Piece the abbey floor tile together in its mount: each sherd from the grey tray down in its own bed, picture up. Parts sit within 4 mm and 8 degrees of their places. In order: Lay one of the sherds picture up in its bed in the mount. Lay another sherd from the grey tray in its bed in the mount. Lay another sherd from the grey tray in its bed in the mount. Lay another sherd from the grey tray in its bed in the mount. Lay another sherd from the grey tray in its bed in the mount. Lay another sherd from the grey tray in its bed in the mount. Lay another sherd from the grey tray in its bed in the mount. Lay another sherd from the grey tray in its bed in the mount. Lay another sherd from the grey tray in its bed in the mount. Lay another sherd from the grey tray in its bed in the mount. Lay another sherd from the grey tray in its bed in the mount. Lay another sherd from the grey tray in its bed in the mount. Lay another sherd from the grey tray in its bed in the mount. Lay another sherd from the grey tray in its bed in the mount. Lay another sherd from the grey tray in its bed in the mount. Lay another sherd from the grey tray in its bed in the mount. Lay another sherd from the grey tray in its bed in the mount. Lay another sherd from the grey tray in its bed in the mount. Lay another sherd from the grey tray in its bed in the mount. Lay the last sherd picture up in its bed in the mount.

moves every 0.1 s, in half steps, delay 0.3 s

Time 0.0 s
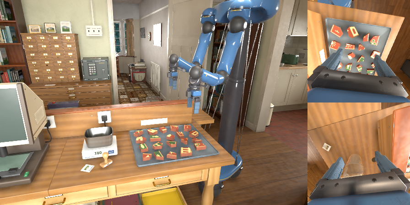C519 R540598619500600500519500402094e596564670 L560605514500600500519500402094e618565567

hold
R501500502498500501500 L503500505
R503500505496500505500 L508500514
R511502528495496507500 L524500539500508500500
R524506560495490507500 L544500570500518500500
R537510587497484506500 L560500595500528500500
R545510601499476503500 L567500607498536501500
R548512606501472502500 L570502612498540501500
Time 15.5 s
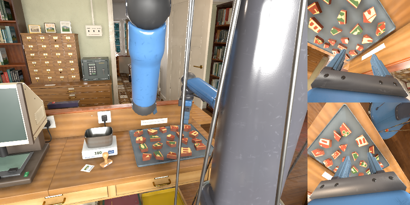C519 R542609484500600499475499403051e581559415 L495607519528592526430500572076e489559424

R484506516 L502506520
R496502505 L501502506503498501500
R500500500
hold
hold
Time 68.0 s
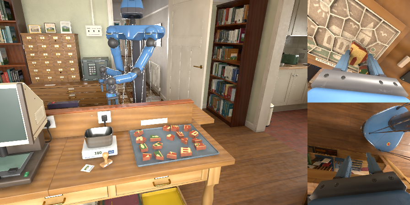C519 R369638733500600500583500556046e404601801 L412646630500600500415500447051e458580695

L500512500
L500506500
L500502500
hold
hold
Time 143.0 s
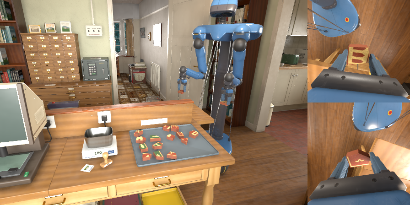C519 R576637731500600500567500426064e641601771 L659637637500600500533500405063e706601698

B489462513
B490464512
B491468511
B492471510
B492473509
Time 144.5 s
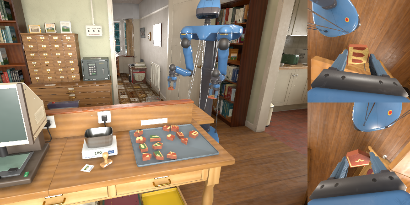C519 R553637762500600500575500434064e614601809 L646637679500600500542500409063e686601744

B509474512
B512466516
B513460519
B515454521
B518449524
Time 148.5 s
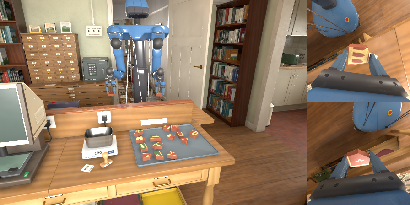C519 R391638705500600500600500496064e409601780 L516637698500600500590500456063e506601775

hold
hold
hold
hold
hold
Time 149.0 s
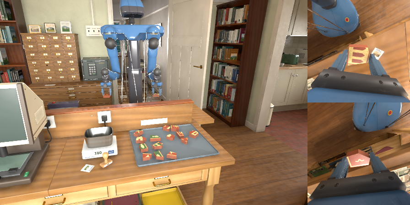C519 R384638694500600500600500501064e399601770 L509637694500600500592500461063e496601770

hold
hold
hold
hold
hold
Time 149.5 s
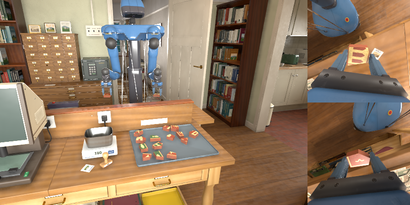C519 R385637694500600500600500501064e399601770 L510637694500600500592500461063e495601770

R501500490
R505500476497500499500
R513500445496498500500
R521500415496494500500
R527500393496492500500
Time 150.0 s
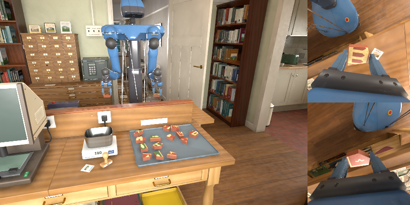C519 R385637694500600500600500501064e398601769 L510637694500600500592500461063e495601770

R530500382493490499500
R531500379492490498500
R531500379492490498500
R531500379490490499500
R529500380490488499500
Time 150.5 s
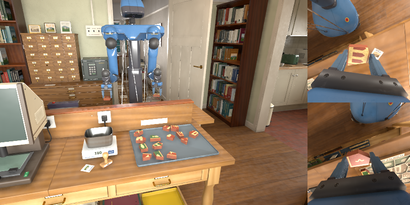C519 R391638670500600496600500507064e393606748 L510637694500600500592500461063e495601770

R529500380490488499500
R531500379490490499500
R529502383492490498500
R526504387492490498500
R523512402493494499500
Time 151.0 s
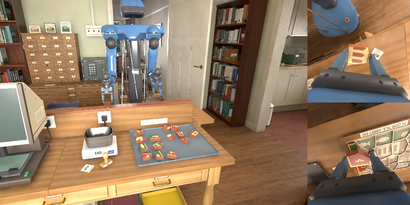C519 R399638637502599489599500517064e394603720 L510637694500600500592500461063e495601770

R520520425
R510520456
R504516482
R498510497
R498504501
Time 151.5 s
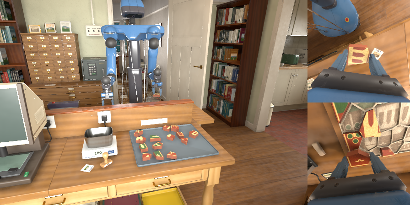C519 R406642609504599484597500523064e397595697 L510637694500600500592500461063e495601770

hold
hold
hold
hold
hold
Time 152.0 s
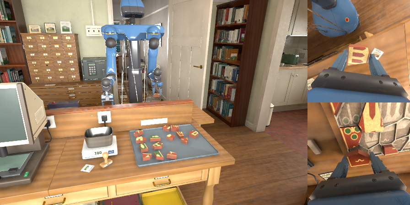C519 R407644606504599483597500523064e397594696 L510637694500600500592500461063e495601770

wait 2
R500508500
R500518500
R500520500
R500520500
R500518500
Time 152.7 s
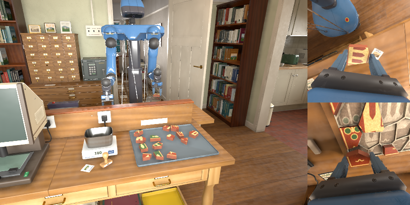C519 R407645606504599483597500523064e397594696 L510637694500600500592500461063e495601770

R498518501
R500512500
R501506502
R500502500
hold
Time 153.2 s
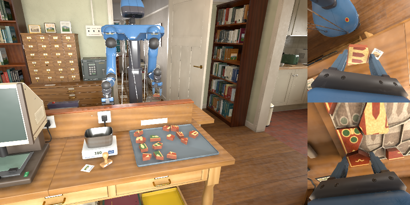C519 R406651606504599483597500523064e397594696 L510637694500600500592500461063e495601770

hold
R500502500500500500510
R500502500500500500507
hold
hold
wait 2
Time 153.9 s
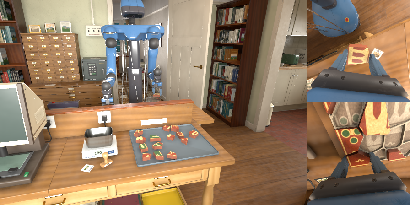C519 R407651606504598483597500523064e397594696 L510637694500600500592500461063e495601770

R501494502 L496498497
R499486503 L489498492
R498470505 L467500477497504499500
R495448512500502500500 L439500456496512500500
R489444538502510499500 L418500443496522500500
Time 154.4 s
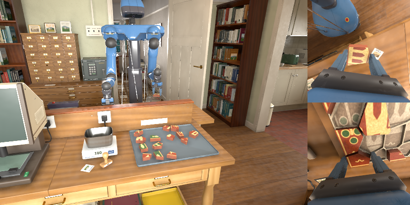C519 R407651606504598483597500523071e397594696 L510637694500600500592500461063e496601770

R480460575504524500500 L406500434497532502500
R473478602507536501500 L398500429497538502500
R468490614507544501500 L396500430497540502500
R467496617509548500500 L396500430497540502500
R468500619509550500500 L395500428499540503500
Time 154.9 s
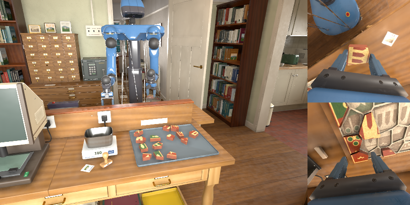C519 R404640615503599484599500514071e396597703 L492638682500600497585498447063e504604759

R470500618509550500500 L395500428501540502500
R470500618508548498500 L398500429502540499500
R470500618507548496500 L398500429503540498500
R470500618507550496500 L398498429505540497500
R471500617506548494500 L399500430503538498500
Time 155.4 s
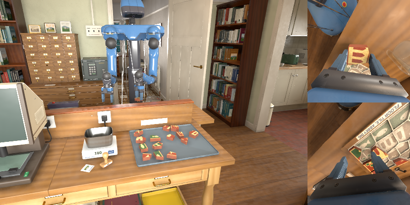C519 R396638647497599490596500471071e394605728 L464638663498600497559498420063e497605733

R471500617506546494500 L402504431500536500500
R475498606505538497500 L410508438498528501500
R479498590503524498500 L425514448498516501500
R486500565504512500500 L450520464
R493500536504504500500 L477520479501502502500
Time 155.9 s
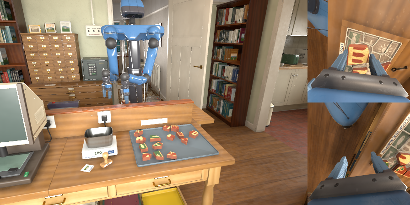C519 R388638678499600496573498432071e394604756 L436639644500600500527500404063e479597709

R497500515504500500500 L492514491
L500506496
hold
L501500502
hold
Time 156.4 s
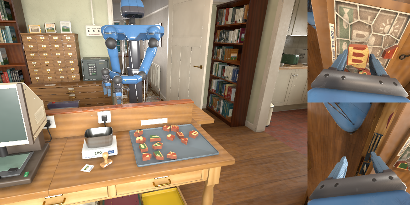C519 R385638694500600500564500424071e398601769 L424644636500600501520501402063e471590700

hold
hold
hold
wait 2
L502506499
L503516498
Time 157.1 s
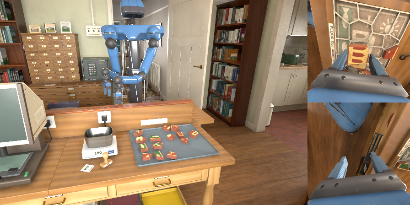C519 R385638693500600500565500424071e398601769 L424645636500600500520500402063e471590700

L502520499
L500520500
L501520502
L501518502
L500512500
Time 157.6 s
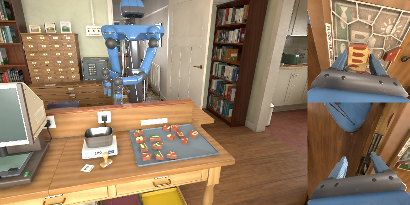C519 R385638693500600500565500424071e398601769 L425648635500600500520501402063e471590700

L500508500
hold
hold
L500500500500500500510
L500500500500500500508
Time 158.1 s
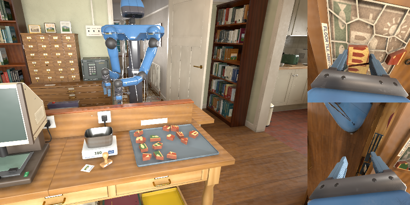C519 R385638694500600500565500424071e398601769 L425652635500600500520500402063e471590700

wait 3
L500500500
L500496500
L500486500
L504468503
L511446508500498500500
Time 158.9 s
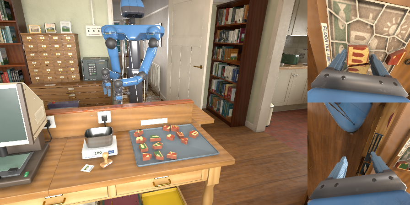C519 R385638693500600500565500424071e398601769 L425652635500600500520500402071e471591700

L533444523500492500500
L565458546499480498500
L589476560499468498500
L599490566500460500500
L601498570499458503500
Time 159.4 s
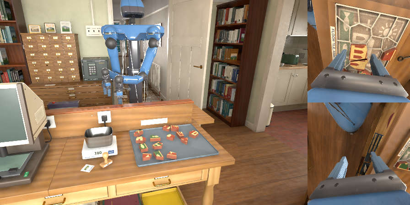C519 R385638693500600500565500424071e398601769 L428642637499600500522500403071e474593703

L600500568497456502500
L600500568497456502500
L600500568498456501500
L600500568500454500500
L601500570500454500500
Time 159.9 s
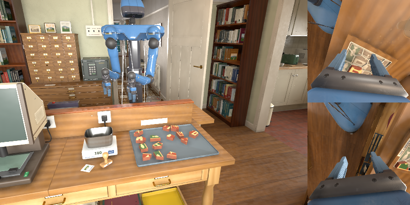C519 R385638694500600500565500424071e398601769 L454638655498600497555499417071e491604723

L601500570500456500500
L600500568502456499500
L600500568503456498500
L600500568504458500500
L591500564506468499500
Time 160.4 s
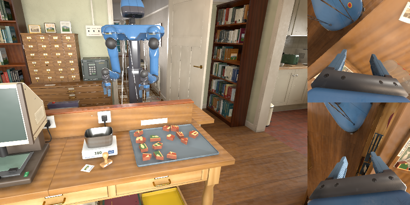C519 R385638693500600500565500424071e398601769 L481638673498600495584499446071e503605748

L577500555505480497500
L556500539503490498500
L531502522503496498500
L515502510
hold
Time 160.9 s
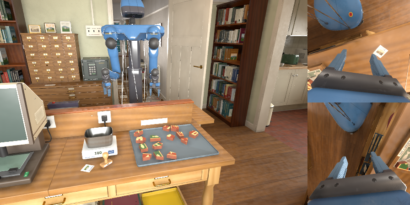C519 R385638694500600500565500424071e398601769 L506637690499600498597500475071e498602767

hold
hold
B499501499
B497504497
B493509493
B488515489
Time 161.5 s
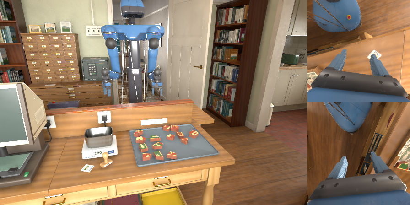C519 R385638694500600500565500424071e398601769 L510638693500600500597500477071e496601769

B484520485
B481525483
B479528480
B477531477
B475534475
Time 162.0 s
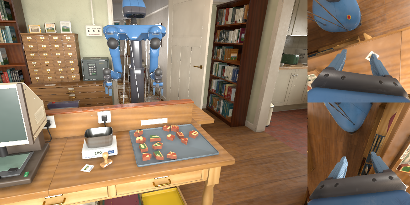C519 R388638700500600500562500422071e404601775 L513638696500600500597500474071e502601772

B472537473
B471538472
B470540471
B470540471
B470540471
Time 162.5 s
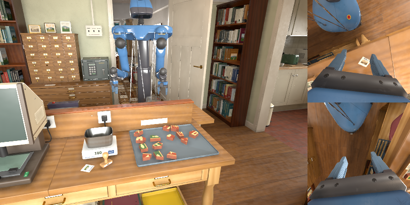C519 R403638721500600500554500416071e429601796 L527638704500600500593500464071e526601782

B471539471
B472538472
B474535474
B475532476
B478529479
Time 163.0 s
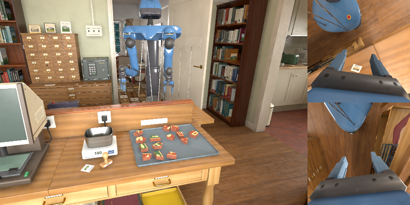C519 R420638740500600500545500411071e450601810 L541638711500600500589500455071e545601787

B480526481
B484521484
B487516487
B491512491
B494507495
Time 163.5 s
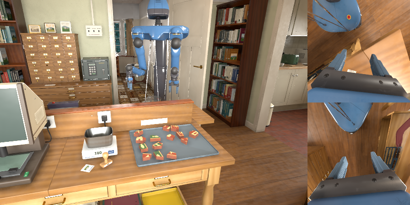C519 R436638755500600500537500407071e472601823 L554638715500600500585500447071e565601791

hold
B499503499
B498507496
B496512494
B494517492
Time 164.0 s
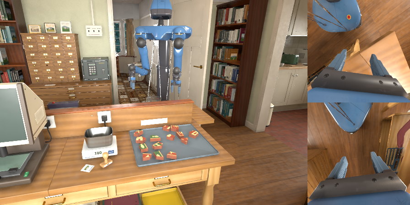C519 R441638760500600500534500406071e480601826 L559638717500600500583500445071e571601792

B492522490
B491525487
B490528485
B490532483
L500500500 B489535482
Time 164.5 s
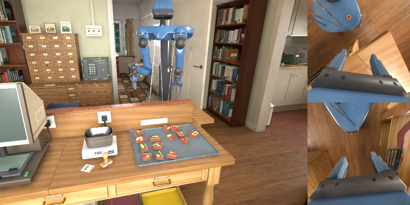C519 R447638762500600500532500405071e488601827 L564638715500600500582500443071e578601791

B487538480
B486541479
B485543478
B485545477
B485547476
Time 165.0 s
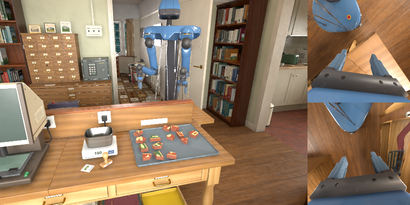C519 R464638766500600500526500403071e509601829 L577638712500600500578500438071e597601786

B484549475
B484549474
B484550474
B484549474
B483549475
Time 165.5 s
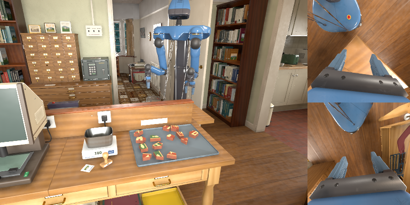C519 R488638770500600500517500401071e538601828 L595638706500600500572500431071e622601778

B484548475
B484547476
B485546476
B485544477
B486541479
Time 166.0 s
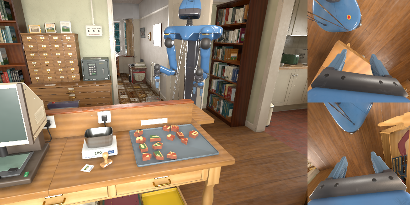C519 R514638772500600500507500400071e569601825 L614638698500600500565500424071e647601767

B487538480
B488536481
B489533483
B490529486
B492524487
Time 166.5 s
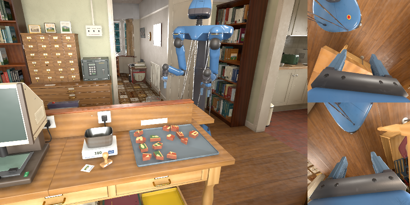C519 R536638772500600500498500400071e596601820 L630638689500600500558500419071e669601755

B493520489
B494517491
B496513494
B497508496
hold
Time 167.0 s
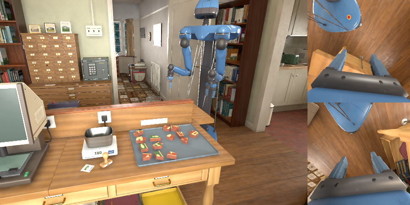C519 R551638770500600500493500400071e612601815 L640638683500600500554500416071e682601747

B500503499
B502507497
B502513495
B503520493
B504526491
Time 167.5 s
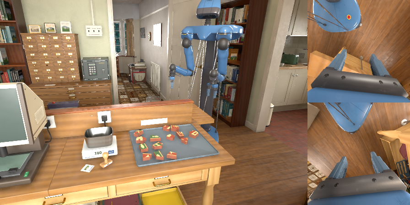C519 R554638770500600500491500400071e618601813 L642638681500600500552500415071e686601743

B505532488
B505536486
B506541484
B507545483
B508549481
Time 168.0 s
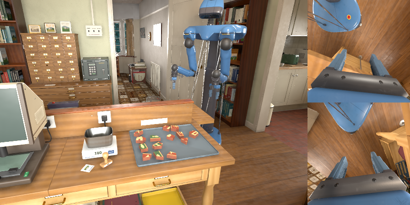C519 R561638763500600500488500401071e625601805 L646638671500600500550500413071e692601733

B509553480
B510556479
B510559478
B510561477
B511563476
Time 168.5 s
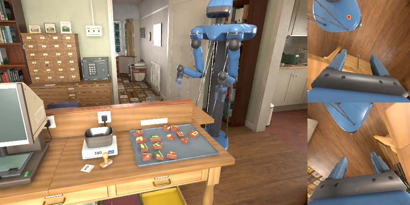C519 R577638746500600500481500402071e646601780 L655638648500600500543500410071e706601703

B511565475
B511565475
B511565475
B511564476
B511563476
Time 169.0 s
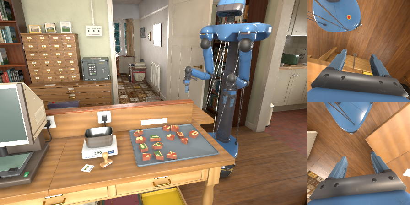C519 R592638725500600500473500404071e662601756 L662638621500600500536500407071e717601675

B510562476
B510560477
B509557479
B509554480
B508550481
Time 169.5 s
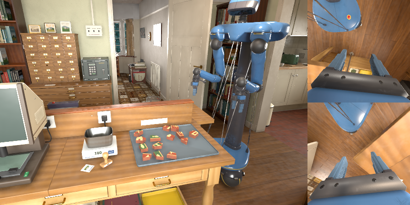C519 R608638701500600500464500407071e681601725 L668638591500600500527500404071e727601639

B508546482
B507541484
B506537486
B505532488
B504527490
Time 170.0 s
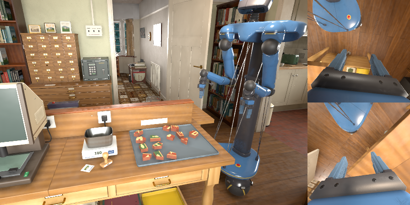C519 R619638679500600500457500410071e694601698 L671638565500600500519500402071e733601609

B503521492
B502515494
B501508496
B501504498
B503505497
